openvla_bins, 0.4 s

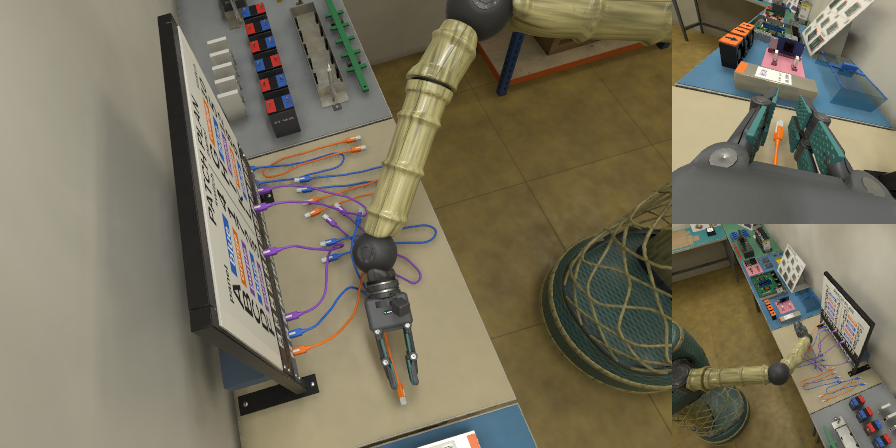R 122 278 815, 21 97 -14, -98 21 3, 25. Base. Camera 1757, -12 -46 -88

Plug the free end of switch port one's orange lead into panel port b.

123 140 145 136 151 112 57 128 128 128
